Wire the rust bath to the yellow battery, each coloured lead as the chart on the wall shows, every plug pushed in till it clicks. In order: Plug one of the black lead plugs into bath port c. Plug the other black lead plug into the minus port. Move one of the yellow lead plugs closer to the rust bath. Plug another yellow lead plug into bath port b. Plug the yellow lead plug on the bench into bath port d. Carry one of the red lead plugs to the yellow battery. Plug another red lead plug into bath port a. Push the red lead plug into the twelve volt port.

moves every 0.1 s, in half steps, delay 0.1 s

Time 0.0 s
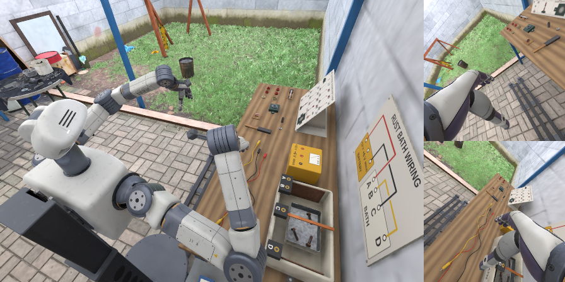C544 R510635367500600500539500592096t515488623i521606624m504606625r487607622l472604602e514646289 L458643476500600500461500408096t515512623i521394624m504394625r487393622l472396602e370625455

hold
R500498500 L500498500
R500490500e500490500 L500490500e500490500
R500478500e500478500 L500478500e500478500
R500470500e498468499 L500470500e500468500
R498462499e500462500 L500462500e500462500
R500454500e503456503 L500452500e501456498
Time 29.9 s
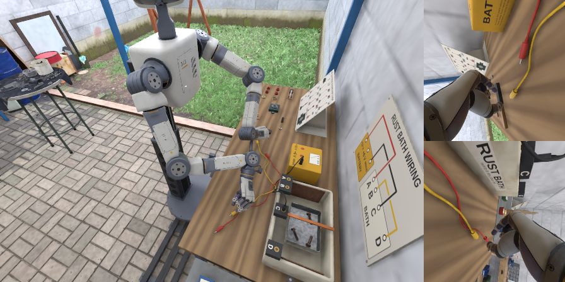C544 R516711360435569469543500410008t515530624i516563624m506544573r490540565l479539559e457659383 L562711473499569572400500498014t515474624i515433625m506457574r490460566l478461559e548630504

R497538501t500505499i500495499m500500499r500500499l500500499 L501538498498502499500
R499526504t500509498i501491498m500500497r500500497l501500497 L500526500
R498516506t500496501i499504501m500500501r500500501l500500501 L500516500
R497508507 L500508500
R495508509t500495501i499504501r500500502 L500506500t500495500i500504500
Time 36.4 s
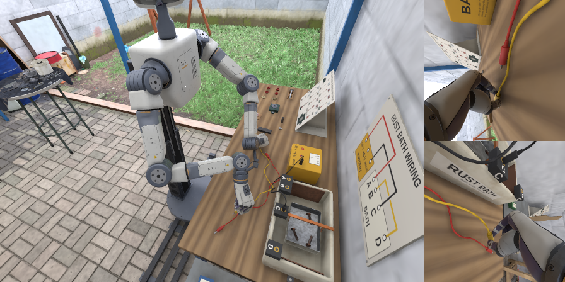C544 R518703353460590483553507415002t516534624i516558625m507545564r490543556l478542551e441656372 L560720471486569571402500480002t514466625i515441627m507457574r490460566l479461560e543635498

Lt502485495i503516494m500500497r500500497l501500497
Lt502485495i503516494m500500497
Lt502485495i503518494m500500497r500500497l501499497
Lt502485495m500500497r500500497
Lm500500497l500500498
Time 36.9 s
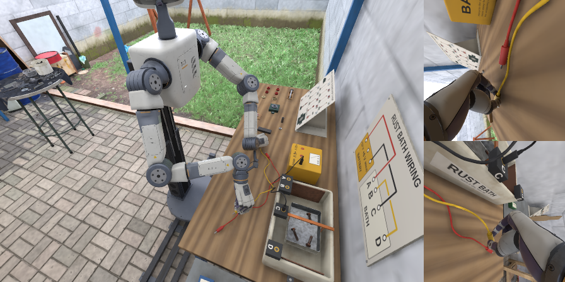C544 R518703353460590483553507415002t516534624i516558625m507545564r490543556l478542551e441656372 L560720471486569571402500480001t514465624i516442626m507456569r490460562l479460555e543635498

Lm500500497r500500497l500500498
Lt502483494i503519492m500500497l500500498
R500500500503500499500 L498494499496500500500t503482494m500500497r500499497l500499498
R501498498504498495500 L497482497489502500500i504520492m500500497l500499498
R500494494508496490500 L498464489483502500500t502484495i503516494r500499498
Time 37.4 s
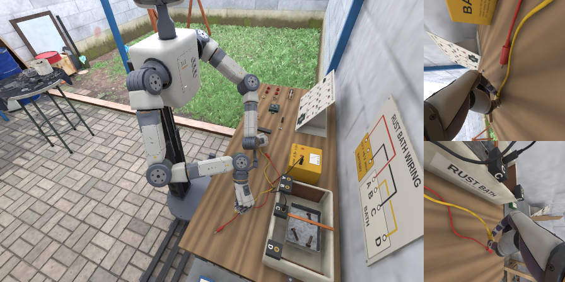C544 R518703353461591484553508416002t516534624i516558625m507545564r490543556l478542551e441656372 L560719471486571569402500480001t515465624i516443626m507456565r490460558l479460553e543635499

R500490489512496485500 L498450478477502500500t501490497i502511496m500499498r500499498
R501482479515496482500 L501444464471504498500t501491497i500509497l500499499e533462527
R503476469517496478500 L501444451468506499500r499498499
R504470461517494478500 L503448441466506500500
R505468459518494479500 L505452436466506500500t502490497
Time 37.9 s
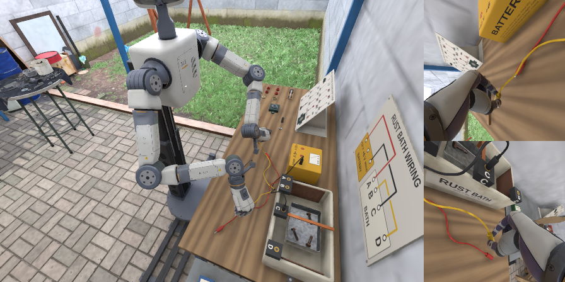C544 R520698347478598495559509420002t516534624i516558625m507545564r490543556l478542551e432652367 L560705459490588546401496486002t515466624i516442626m507455563r490458556l478458551e552626508

R507466458518494479500 L508452434466506500500
R505466457517496478500 L505456436466506500500
R505466457517496478500 L507454436464504499500e511480506
R507466458516494480500 L507454436464504499500e511478504
R505468457516494480500 L505456436466506500500
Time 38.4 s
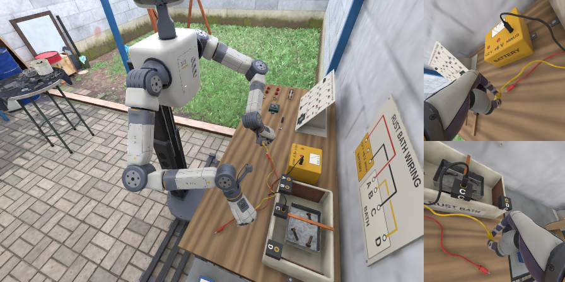C544 R522688336498599511565510424002t515534624i516558625m507545564r490543556l478542551e425646360 L562692440492598516400493493002t515466624i516442626m507455563r490457556l478458551e555620510

R505468457517494478500 L506456434466506500500
R505468457518496479500 L505458436467506498500
R506466455518496479500 L505456436465506497500
R507468458517494478500 L507456436464506499500
R507468458517494478500t500504499 L507458436464506499500t501489497i501511496e502494501
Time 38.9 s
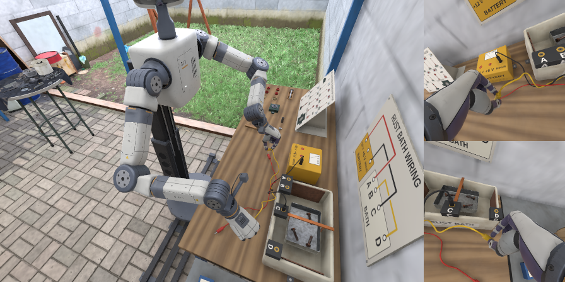C544 R525679325516595528571509430000t516539622i517554623m507545564r490543556l478542551e422641356 L563680420493598483400493501002t515466624i516442626m507455563r490457556l478458551e556619510

R510472457517496478500t500503499i501497499 L509464435464506499500e501498498
R514480456516496480500t499497502i499502502m499499511r500497510l501497508 L511470436466506500500t501490497i501510497e498506495
R511490472511496487500t499498502 L507486460478502500500t502489497i502511497e497508497
Rt499499502i499501502 L503496486492500499500t502487496i502512496
Rt499502501i500497501 Lt501490497i501510497
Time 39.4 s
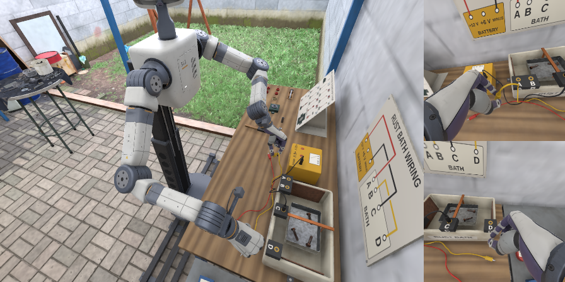C544 R528674317527588540574507433000t515538624i516555625m506544574r490540566l479539559e424640354 L565674407492592462400494506002t516466625i516442626m507455563r490457556l478458551e556619509

Rt500504500i501496500l500500501
Rt500497500i500501500 L500500500
R497500501497500501500t501487500i499514499 L501500498
R495502502494498504500t500487500
R489504507486498510500
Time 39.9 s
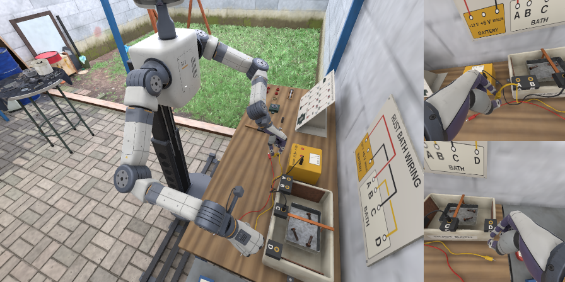C544 R527674317526589537574506433008t515530624i516563625m506544575r490540566l479539560e423640354 L565674407492592462400494506002t515466624i516442626m507455563r490457556l478458551e556619509

R482504513480496514500
R477506517474496518500
R476510519471496521500
R483516517468494522500 L499500502
R491520512468494522500
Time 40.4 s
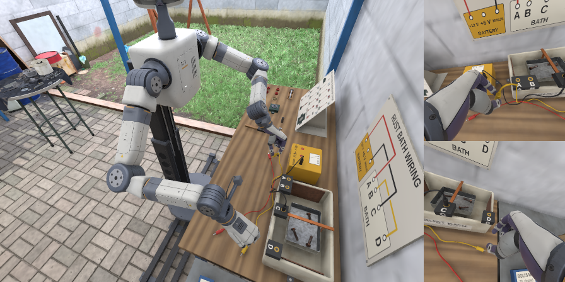C544 R521677321509599515576503435014t515526624i516567625m506544575r490540566l479539560e419638353 L565673407492592461400494506002t515466624i516442626m507455563r490457556l478458551e556619509

R499528508470494523500 L500500500
R504532506471496521500
R506534507468496522500
R508534507468494522500
R508536507468494522500
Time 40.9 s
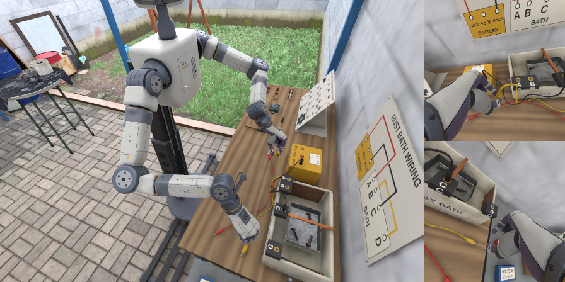C544 R521686321488598485579500439014t515526624i516567625m506544575r490540566l479539560e425641355 L565673407492592462400494506002t515466624i516442626m507455563r490457556l478458551e556619509

R507538505471496521500
R507538505471496521500
R507538505468494522500
R507538505468494522500
R506538507469494520500
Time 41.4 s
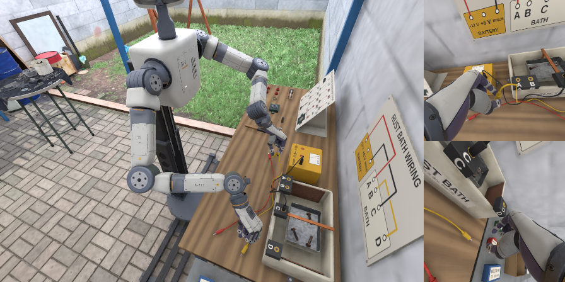C544 R522696321470585457582500442014t515526624i516567625m506544575r490540566l479539560e434646359 L565673407492592462400494506002t515466624i516442626m507455563r490457556l478458551e556619509

R505536504471496519500
R505530504475496516500
R503522503482496513500
R501514503488498508500
hold
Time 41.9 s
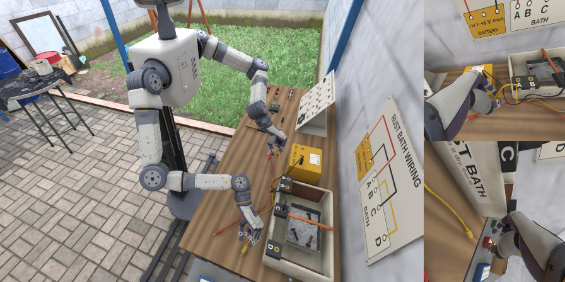C544 R523702322461570440584500445014t515526624i516567625m506544575r490540566l479539560e440650364 L565673407492592462400494506002t515466624i516442626m507455563r490457556l478458551e556619509

R500502500
hold
hold
R501512498500502500500
R501528498500506500500
R501542496500510500500
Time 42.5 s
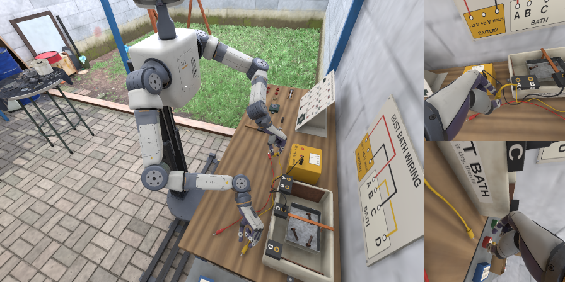C544 R523704321460569440583500444014t515526624i516567625m506544575r490540566l479539560e440650364 L565673407492592462400494506002t515466624i516442626m507455563r490457556l478458551e556619509

R502550494500512500500
R501552496500512500500
R501544498500508500500
R501534498500504500500
R499524497t500505500i499497500
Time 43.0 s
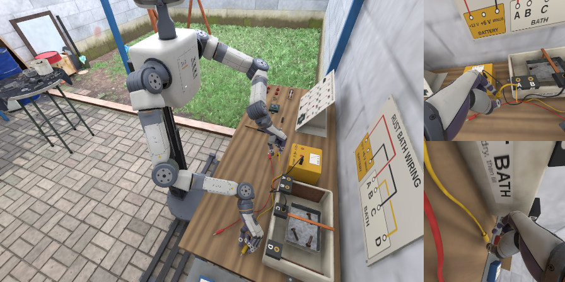C544 R523717321454569444577500437014t515526624i516567625m506544575r490540566l479539560e447654370 L565673407492592462400494506002t515466624i516442626m507455563r490457556l478458551e556619509

R500518500
R500512500t500505500i500496500
R500506500t500504500i500496500 Lt500491497m500500501r500500501
Rt500504500i500496500
Rt500504500i500496500
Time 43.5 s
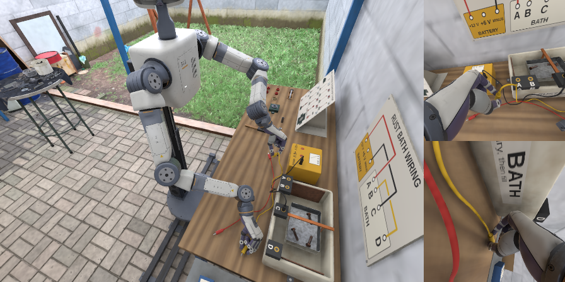C544 R523720320454569444577500436005t515533624i515562625m506544574r490540566l479539560e449655372 L565673407492592462400494506002t515466624i516442626m507455564r490457557l478458551e556619509

Rt501505500i501495500
Rt500505500i500495500
Rt500502499i500497499
Rt501507497i501492497m500500498r500500498l500500498
Rt502510496i502490496m500500497r500500497l501500497
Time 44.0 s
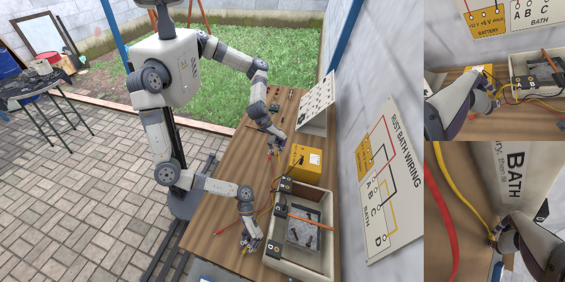C544 R523720320454569444577500437002t515535624i516560626m506544574r490540566l479539559e449655372 L565673407492592462400494506002t515466624i516442626m507455564r490457557l478458551e556619509

Rt501506498i501494498
Rm500500497r500500497l501501497
Rt500506498i501494498m500500497r500500497
Rm500500497l500500498
Rm500500497r500500497l500500498
R499494502503500497500i501493498m500500497
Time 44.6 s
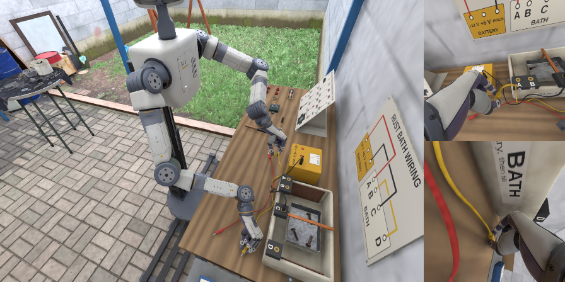C544 R523720320454569444577500437002t515535624i516560625m506544569r490540561l479540555e449655372 L565673407492592462400494506002t515466624i516442626m507455564r490457557l478458551e556619509

R501486503508500495500t501507498m500500497r500501497l500501498 L500500500498500499500
R501472503515500489500m500500497e476490478 L498500499496502500500
R501460503519500484500e466486472 L498500499494502500500
R501448498525500479500t501508498i501492498m500500497r500501499l500501499e458482469 L497500497492500499500
R498444493530500477500t501507498i501493498r500501499e457478467 L496500492489500500500
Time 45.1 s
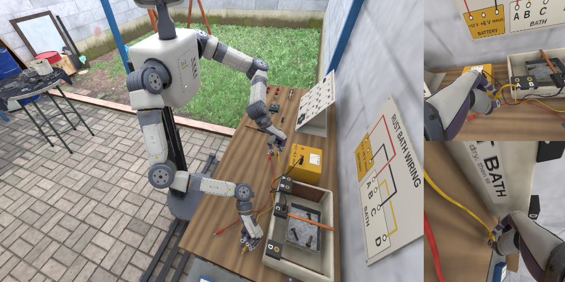C544 R523714322462580453577500437002t515535624i516560625m506545565r490541558l478540553e441652366 L565673407492591458400495507002t515466624i516442626m507455564r490457557l478458551e555620511

R499442487530500477500t501509497i501492497l500501499 L493498489489502500500
R497442484530500477500t501510497i502490497r500501499 L492498486492502499500
R499440480531500475500t501509497i501492497r500501499 L491500484492502499500
R497444480530500477500t501506498i501493498m500501499l500500499 L490498481489502500500
R497444480530500477500t501508498i501492497 L491498484489502500500
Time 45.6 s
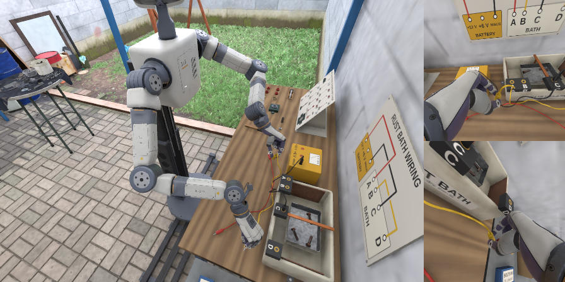C544 R523698318482596478578500437001t515536624i516560625m506545563r490542557l478542551e430644358 L563673403492586451401495509002t515466624i516442626m507455564r490457557l478458551e554623511

R497444480531500475500t501507498i501493498 L491498484490502498500
R497444480531500475500 L491498484490502498500
R497446480530500477500m500499501 L492498482489500500500
R497448480530500477500 L492498482491500501500
R500448478530500477500l501500501 L492500482491502501500
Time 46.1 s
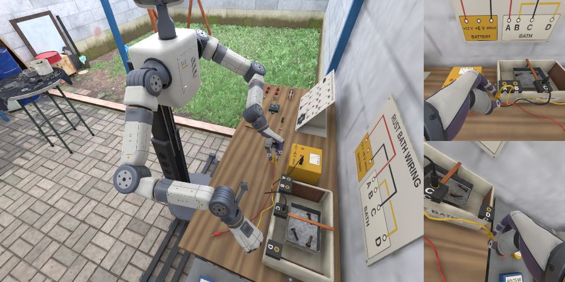C544 R524683314504600506578501437002t515535624i516560625m506545563r490543556l478542551e423637352 L560672398491581442401497511002t515466624i516442626m507455564r490457557l478458551e552626510

R504454478531500475500 L498502482490502498500e498504495
R511466476531500475500 L508504479490502498500
R522484474530500477500 L520506475489502500500
R533500470530500477500 L532512471491502501500
R540512468531500475500 L540514468492502499500
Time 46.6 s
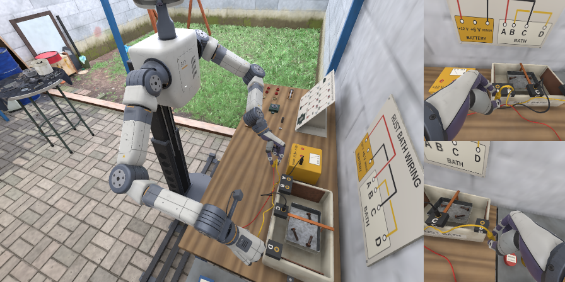C544 R528674309526591534578501438002t515535624i516560625m506544563r490543557l478542551e428636350 L563673392490576436401498513002t515466624i516442626m507455564r490457557l478458551e551627507

R542518469528500476500 L544514469490500498500t501490497i502511496
R538518472526500478500 L540514472489500500500t501488497i502513496m500500499r500500499e494502481
R532512478522500482500t501509497i502491497 L533512476491500501500t501486496i502514495
R523508485515500489500t501510497i502490497 L523506485t502484495i503516494
R514506492509500493500t501512496i502488496 L512504492498500499500t502486496i503514495r500499499
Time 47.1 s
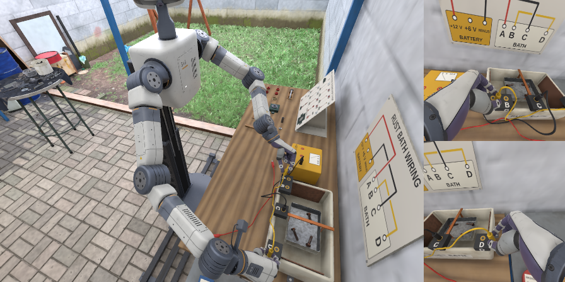C544 R538677302541574553579501438002t515535624i516560625m506544563r490543557l478542551e444637351 L572676384490571430401499514002t515466625i516442626m507455563r490457556l478458551e549628503

Rt502513496i502487495m500501499l500500499 L506500496t501491497i501510497
R501500498t501508498i500492498r500501499 Li501509497
Rt501506498i500494498
Lr500500501
Ri501493498m500499501r499500500l500500501
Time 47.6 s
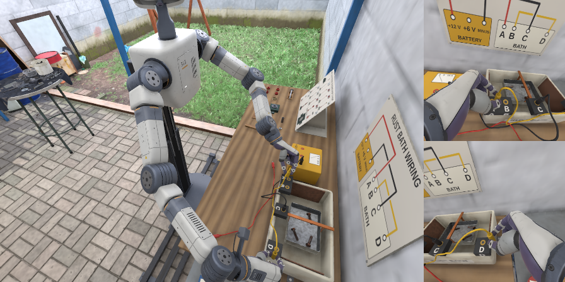C544 R540678301543570556579501438002t515535624i516560625m506545562r490543556l478542551e448636351 L574677383490570430401499514002t515466624i516442626m507455563r490457556l478458551e549628501

R504502506503500499500 L500502494
R508504512 L497504486
R514508520503500499500 L495506474
R519510524503500497500 L496508466
R520512527503500497500 L496508466
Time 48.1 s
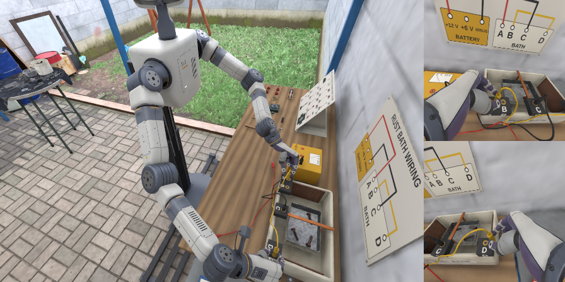C544 R542679304544569557579501438002t515535624i516559625m506544563r489543556l478542551e449638353 L573678379490570430401499514002t515466624i516442626m507455563r490457557l478458551e547629496

R519510524504500500500 L496510471
R511508515503500499500 L498508482
R506506507 L498506493
R501508503 L500508500
R500510500 L500512500e499500497
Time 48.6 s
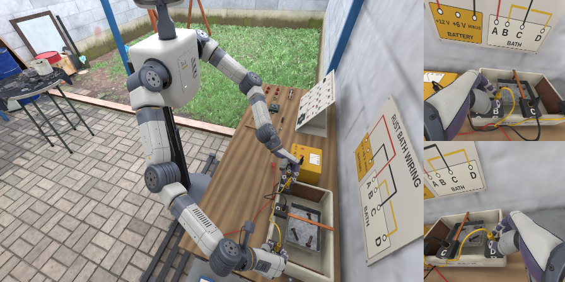C544 R545681309545567559579501438002t515535624i516559625m506544563r489543556l478542551e450640355 L573680373490570430401499514002t515466624i516442626m507455563r490457557l478458551e545630491

R501510498 L500510500t502490497m500500501
R501508498 L500508500
R500506500
R500506500t501508498 Lt502488497i502511496
Rt501509498i501491497 L501504498500500500500t502487496i502513495m500500499r500500499
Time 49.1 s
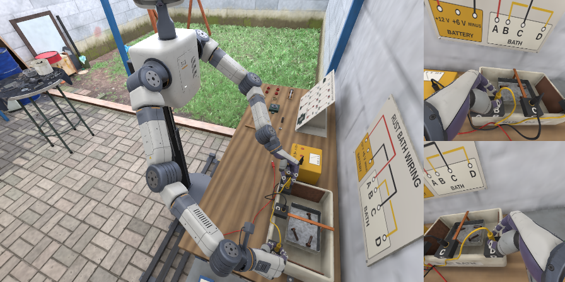C544 R545683309545567559579501438002t515535624i516559625m506544563r489543556l478542551e451640355 L573682373490570429401500514002t515466624i516442626m507455564r490457557l478458551e544630491

Rt501511497i502489496m500501500 Lt502485496i502515495
Rt501512496i502487495l501500500 Lt502483494i502516494
Rt501518493i503482493 L500504500t503477492i504522491
R498508499t502526489i504475489 L500508500t504471487i506529486
R498510499i505475488 L500510500t503471487
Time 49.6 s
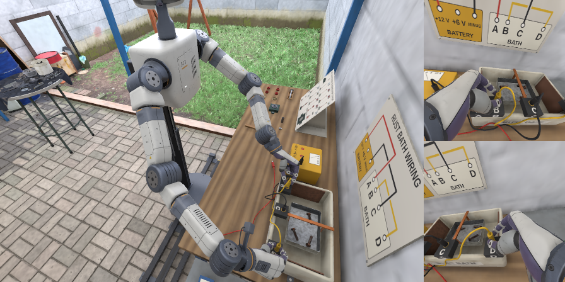C544 R545683309545567559579501438001t516536624i516559625m506545563r489543556l478542551e451640355 L573682373490570429401500514001t516465624i516443626m507455563r490457556l478458551e544630491

R498514499 L498514499
R498518499t502526489i503475488 L498518499
R500522500 L501520498
R498522499 L501522498
R498526499 L498526499
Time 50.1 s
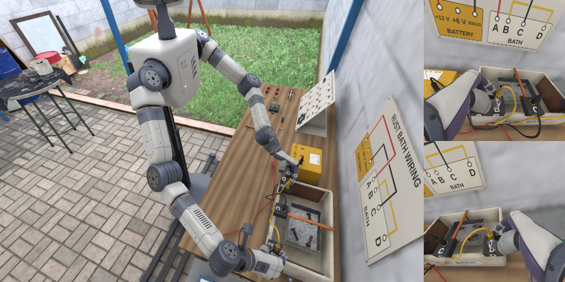C544 R545685309546567559579500438001t516536624i516558625m506545563r489543556l478542551e452640356 L573683373490570429401500514000t516464624i516442626m507455563r490457556l478458551e543631491

R498528499 L498528499
R500530500 L501528498
R500530500 L500524496
Lt500473488i506530485
hold
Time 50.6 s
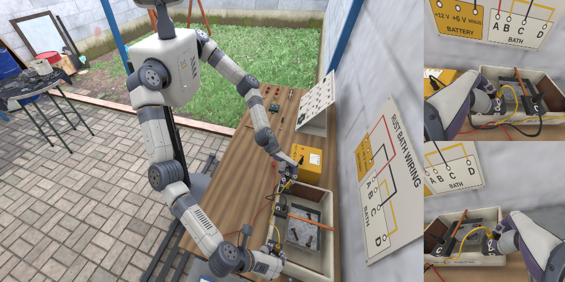C544 R545686309546567558579500438001t518536624i516558625m506545563r489543556l478542551e453640356 L573685374490569428401501514000t518463624i516442626m507455563r490457556l478458551e542632490

hold
R497516501t499515495i502486495 L499516497t500485494i503518493
R499512502t500501500i500499500 L501510498t500499500i500502500
R500506500t500498500i500502500 L500504500t500502500i500498500
R500500500t500496500i500504500 L498500499t500503500i499496500
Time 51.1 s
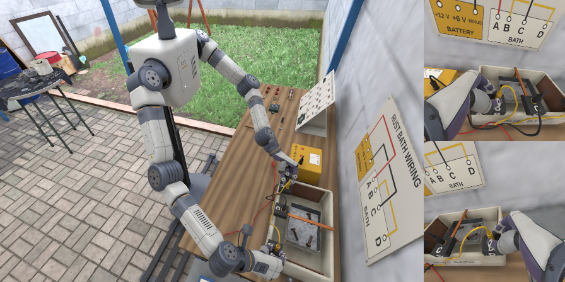C544 R545686309546567558579500438002t519535624i516560625m506545563r489543556l478542551e452641356 L573685374490570429401500514002t518465624i516441627m507455563r490457556l478458551e543632491

R500496500t500496500 L498496499t499507500i499492499m500500502r500501502l500501501
R498494499 L499494502t498508500i499493499m500502504r500502503l500502504
R494490493t499497500m500499503r500498502l500499501 L503490510t498504500i500496499m499501507r500503504l500501503
R489482485t498497500i499501500m500500504r500499503l501497503 L504482518m499501504r500501506l501501505e516488521
R480476480t497498500i499501500m500499507r500498507l501498505 L500474528t499499500i500501500r500500504e522486532
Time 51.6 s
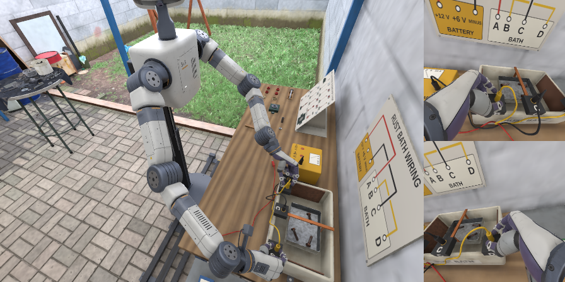C544 R544685308545567559579501438008t518530624i516563625m506545565r490542557l478541552e451640355 L573683375490570429401500514012t516472624i515433625m506457568r490459560l478460554e544631493

R474472478t498496500i499504500m500500504l500499503 L498472533t499502500i500499500m500500502r500500503e523488541
R469476486m500501504r500499503l500500502 L490476533r500500502l500500502
R467480492t499497500m500500502r500500502l500500502 L483480528m500500502r500500502
R479490499m500500502r500500502 L486490514m500500502r500500502l500500502
Rm500500502 Lm500500502
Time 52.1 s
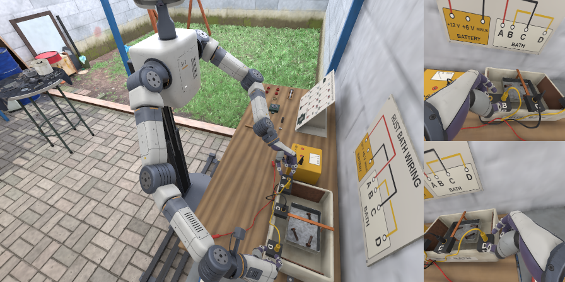C544 R537678304545567559579501438015t515526624i515567625m506545571r490541563l478539557e445639353 L570677383490570429401500514014t515474624i515432625m506457571r490459565l478460558e548630502

Rm500500502r500500502l501500502 Lm500500502
L503502499m500500502
hold
Rm500499501l500500501 Lm500499502
R503500503 L500500504
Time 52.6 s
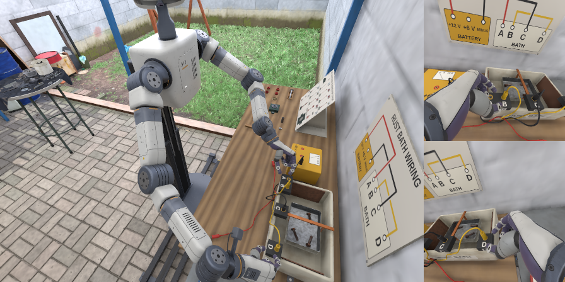C544 R537678304545567559579501438015t515526624i515567625m506544573r490541566l479539559e445639353 L570677383490570429401500514014t515474624i515432625m506457573r490459565l478460559e548630502

R510500508 L507500511r500500501 B500498497
R519502518500498500500 L511500521500498500500 B500495494
R525502524500496500500 L515500529500496500500 B501492492
R531502531502494501500 L519502535500496500500e509496533 B501490489
R539502538502494501500 L525502541500496500500e511494540 B499488487
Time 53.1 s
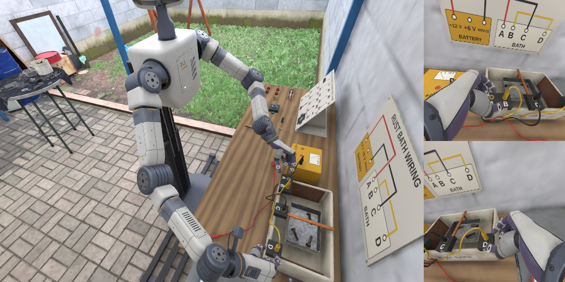C544 R537678304545567559579501438015t515526624i515567625m507543574r490541566l478539559e443640351 L571677384490570429401500514014t515474624i515432625m506456574r490459566l478460559e550630503

R543500544500494500500 L528500551500494500500e510496547 B500486485
R544498547498494499500 L526498557500494500500e509498550 B501485485
R548500548500494500500 L528502555500494500500e506496551 B501485484
R548500550500494500500 L528502555500494500500e506496551 B501486484
R546500547500494500500 L527500553500494500500e505496549 B500486485
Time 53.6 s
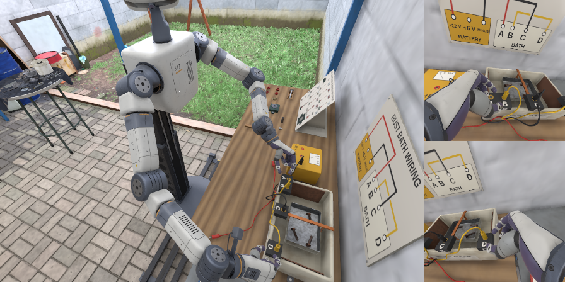C544 R537678303545567559579501438015t515526624i515567625m507543574r490541566l478539559e439642348 L570677383490570429401500514014t515474624i515432625m506456574r490459566l478460559e551629502

R541500545500494500500 L523500552500494500500e505496544 B501487486
R535498539 L521500546500496500500 B502488487
R529502530500496500500 L519502535500496500500 B501491489
R525502524 L515500527 B500493492
R515500516 L509500521500498500500 B500495495
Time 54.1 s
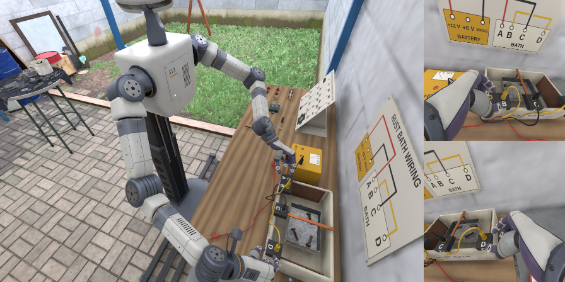C544 R536679303545567559579501438015t515526624i515567625m507543574r490541566l478539559e435645345 L570677382490570429401500514014t515474624i515432625m506456574r490459566l478460559e551628502

R505496508
hold
hold
hold
R500502500 L500500500
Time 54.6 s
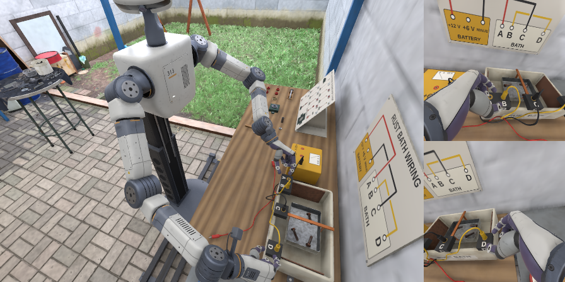C544 R536678303545567559578501438015t515526624i515567625m507543574r490541566l478539559e434645344 L570677383490570429401500514014t515474624i515432625m506456574r490459566l478460559e551628502

hold
hold
hold
R497500503499502504500 L497500503504500500500
R492500505495502507500 L493500508509500499500
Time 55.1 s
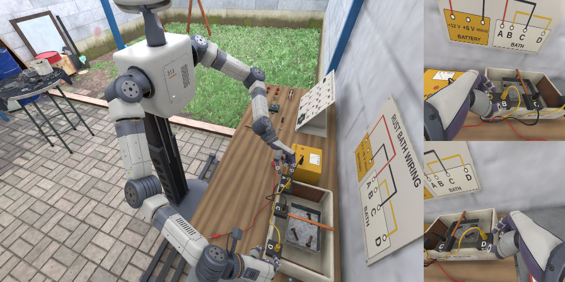C544 R536679303545567558578502438015t515526624i515567625m507543574r490541566l478539559e433645344 L570677383490570430401500514014t515474624i515432625m506456574r490459566l478460559e551627502

R483498511493504512500 L485498516513498499500
R477496517489508519500 L479496522520498499500
R471496521486510525500 L473496526529498498500
R467498524485512529500 L472498530531498497500
R467498524484512530500 L470498529532500499500e513474483
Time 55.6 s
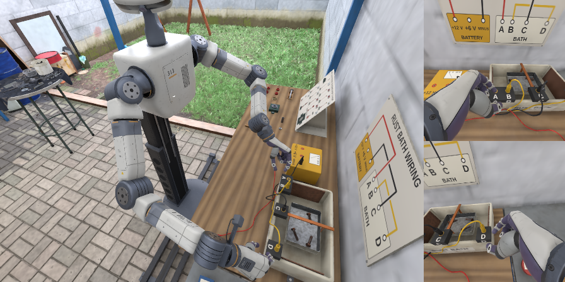C544 R530678307536580548573508432015t515526624i515567625m507543574r490541566l478539560e423645343 L565677389492582444401499512014t515474624i515432625m506456574r490459566l478460559e553624501

R467498524484512530500 L469498531532498499500e512474479
R467498524485510529500 L469498531533498497500
R467500524483510528500 L472500530533498497500
R467502524482512530500 L476504529535498498500
R470508523484512530500 L485508529533498497500
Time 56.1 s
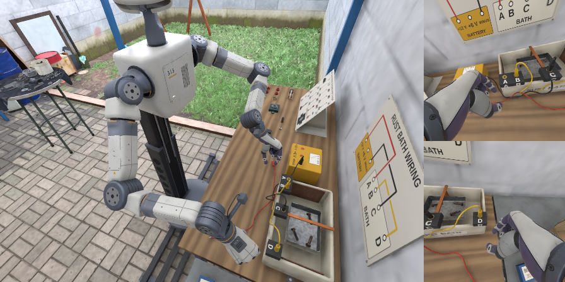C544 R520679313517594531561515422015t515526624i515567625m507543574r490541566l478539560e418643342 L557677399495595471401498510014t515474624i515432625m506456574r490459566l478460559e555619495

R474514522484512530500 L496514528533498497500
R478520524484510530500 L507522528533498497500e504488474
R481524523484510530500 L515526529533498497500
R481526523484512530500 L515528527532498499500
R478526524484512530500 L515528527532498499500
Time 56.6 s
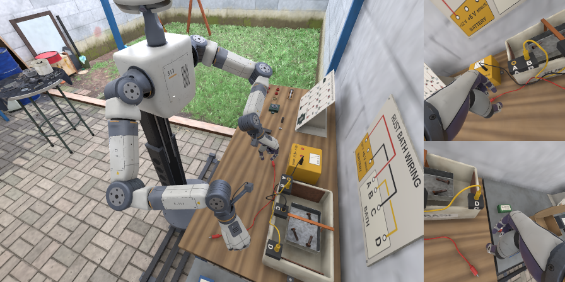C544 R512684319492598516547518413015t515526624i515567625m507543574r490541566l478539560e423645343 L558682408497600501400497507014t515474624i515432625m506456574r490459566l478460559e555617488

R479526522484512530500 L515528527533498497500
R481528523485510529500 L517528528531498497500
R479530522484510530500 L517528528531498497500
R479528522482512530500 L517530530533498497500
R481528523482512530500 L517530528533498497500
